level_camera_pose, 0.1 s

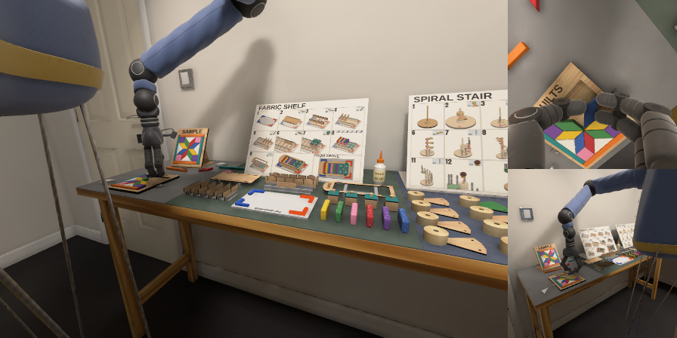R -366 220 813, 1 100 0, 24 0 -97, 13, tips 0 -21 159, 15 15 160, -15 15 160. Camera 254, -1 26 97, 100 5 0
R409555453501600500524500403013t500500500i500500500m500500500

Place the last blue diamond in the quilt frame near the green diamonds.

R405557453500600500533500405000t500506497i500497498m500495498
